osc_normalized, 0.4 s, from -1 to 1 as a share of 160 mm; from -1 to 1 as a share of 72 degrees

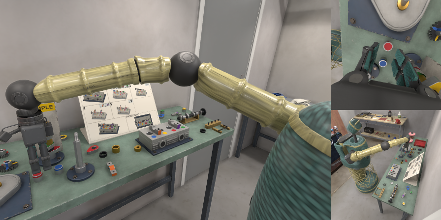R 717 423 67, 0 1 -100, 100 -4 0, 45. Base. Camera 90 432 456, 71 -61 -35, -64 -77 5

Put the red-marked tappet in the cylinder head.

[0.011, 0.003, -0.162, 0.000, 0.000, 0.000, 0.20, 0.000, 0.000, 0.000]
